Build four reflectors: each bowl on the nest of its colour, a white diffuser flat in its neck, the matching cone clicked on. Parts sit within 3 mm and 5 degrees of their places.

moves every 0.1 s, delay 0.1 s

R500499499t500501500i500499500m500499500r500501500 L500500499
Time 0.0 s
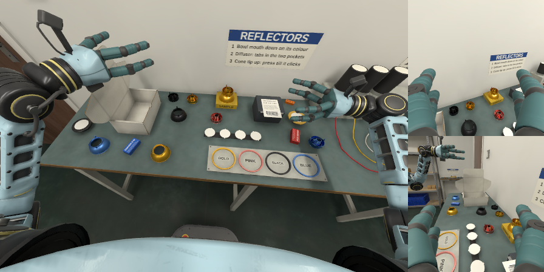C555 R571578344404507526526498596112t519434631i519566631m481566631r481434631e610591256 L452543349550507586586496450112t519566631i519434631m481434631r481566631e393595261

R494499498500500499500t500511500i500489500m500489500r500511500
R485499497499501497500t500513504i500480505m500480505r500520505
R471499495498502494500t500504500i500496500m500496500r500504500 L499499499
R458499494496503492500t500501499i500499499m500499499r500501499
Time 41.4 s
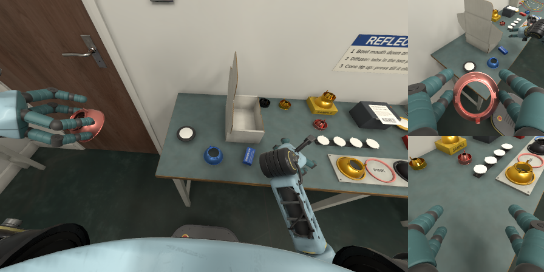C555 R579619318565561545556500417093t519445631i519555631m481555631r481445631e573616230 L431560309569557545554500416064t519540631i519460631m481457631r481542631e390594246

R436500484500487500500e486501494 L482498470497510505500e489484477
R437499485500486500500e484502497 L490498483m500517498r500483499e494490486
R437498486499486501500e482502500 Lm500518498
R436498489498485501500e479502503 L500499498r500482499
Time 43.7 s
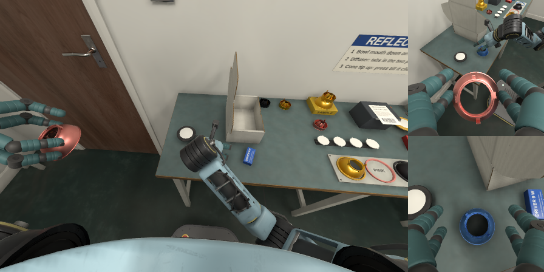C555 R509620328523579557593500464093t519445631i519555631m481555631r481445631e548615254 L425560299570562535545500411064t519540631i519460631m481458631r481542631e386589237

hold
Lm500524497r500476497
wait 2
R503506502500501500500e497501495 Lm500525497
R504512505500502500500e496501493 Lr500475497
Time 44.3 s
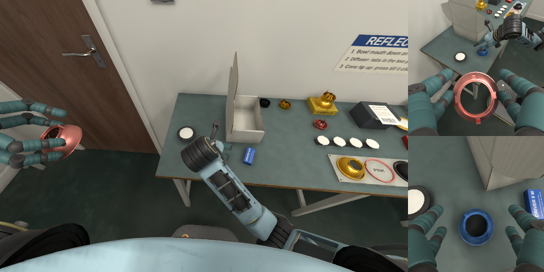C555 R510621328523579557593500464093t519445631i519555631m481555631r481445631e548615254 L426560299570562535545500411064t519540631i519460631m481458631r481542631e386589237

R504521506500503500500e496502488
R504525505t500504500i500496500m500496500r500504500e499502489
R503524503i500495501m500495501r500505501 Lm500526497
R502519501i500497500m500497500r500503500 Lr500474496
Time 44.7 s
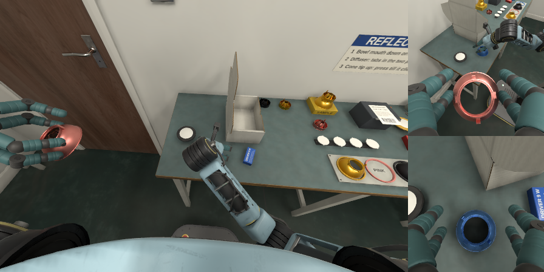C555 R511628330524579556592499461090t519447631i519553631m481553631r481447631e547615250 L426560299570562535545500411064t519540631i519460631m481458631r481542631e386589237

R502511500t500504500i500495500m500495500r500506500
R501505499t500501500i500500499m500500499r500500499
Lm500527496
Rt500505500i500496500m500496500r500504500
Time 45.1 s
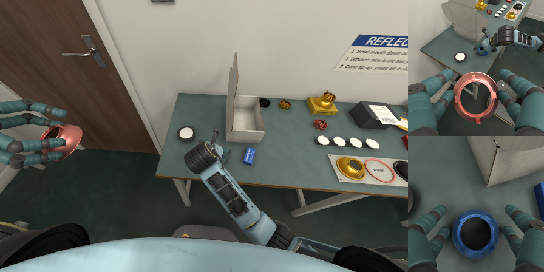C555 R511632331524579556592499461083t519450631i519549632m481549632r481451631e548616249 L426560299570562535545500411064t519540631i519460631m481458631r481542631e386589237

Rt500505500i500490500r500505500 Lr500473496
Rt500505500i500495500m500495500r500505500
Rt500505500i500496500m500496500r500505500
Rt500505500i500497500m500496500r500505500 Lm500528496
